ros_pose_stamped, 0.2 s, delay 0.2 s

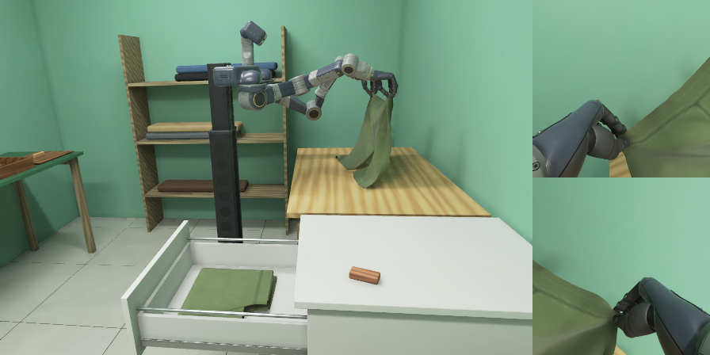R 694 -117 598, 43 8 -90, 89 15 44, 0, tips 15 38 125, 21 52 126, 2 47 125, -13 47 122, -27 49 110. L 664 186 577, 31 1 -95, -95 -2 -31, 0, tips 15 -38 124, 21 -49 125, 6 -51 126, -13 -47 122, -28 -49 109. Base. Camera 350 -1801 747, -13 94 -30, 99 12 -4
right_pose: {position: {x: 0.6936, y: -0.1173, z: 0.5982}, orientation: {x: 0.628, y: 0.745, z: 0.173, w: 0.141}}
right_gripper: {position: 0.0000}
right_thumb: {thumb_x: 0.0154, thumb_y: 0.0375, thumb_z: 0.1245}
right_index: {index_x: 0.0211, index_y: 0.0519, index_z: 0.1261}
right_middle: {middle_x: 0.0022, middle_y: 0.0470, middle_z: 0.1255}
right_ring: {ring_x: -0.0125, ring_y: 0.0470, ring_z: 0.1220}
right_little: {little_x: -0.0273, little_y: 0.0488, little_z: 0.1096}
left_pose: {position: {x: 0.6644, y: 0.1857, z: 0.5771}, orientation: {x: -0.708, y: 0.689, z: -0.108, w: 0.115}}
left_gripper: {position: 0.0000}
left_thumb: {thumb_x: 0.0150, thumb_y: -0.0380, thumb_z: 0.1244}
left_index: {index_x: 0.0208, index_y: -0.0489, index_z: 0.1252}
left_middle: {middle_x: 0.0057, middle_y: -0.0511, middle_z: 0.1257}
left_ring: {ring_x: -0.0125, ring_y: -0.0472, ring_z: 0.1215}
left_little: {little_x: -0.0276, little_y: -0.0487, little_z: 0.1092}
base: {forward: 0.0000, left: 0.0000, turn_left: 0.000}

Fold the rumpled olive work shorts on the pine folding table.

right_pose: {position: {x: 0.7187, y: -0.1043, z: 0.6284}, orientation: {x: 0.600, y: 0.753, z: 0.212, w: 0.167}}
right_thumb: {thumb_x: 0.0189, thumb_y: 0.0697, thumb_z: 0.1087}
right_index: {index_x: 0.0191, index_y: 0.0315, index_z: 0.1170}
right_middle: {middle_x: 0.0047, middle_y: 0.0393, middle_z: 0.1209}
right_ring: {ring_x: -0.0125, ring_y: 0.0475, ring_z: 0.1220}
right_little: {little_x: -0.0271, little_y: 0.0495, little_z: 0.1095}
left_pose: {position: {x: 0.6698, y: 0.1968, z: 0.6067}, orientation: {x: -0.719, y: 0.671, z: -0.121, w: 0.133}}
left_thumb: {thumb_x: 0.0186, thumb_y: -0.0692, thumb_z: 0.1096}
left_index: {index_x: 0.0191, index_y: -0.0316, index_z: 0.1170}
left_middle: {middle_x: 0.0052, middle_y: -0.0411, middle_z: 0.1203}
left_ring: {ring_x: -0.0125, ring_y: -0.0471, ring_z: 0.1215}
left_little: {little_x: -0.0277, little_y: -0.0490, little_z: 0.1092}
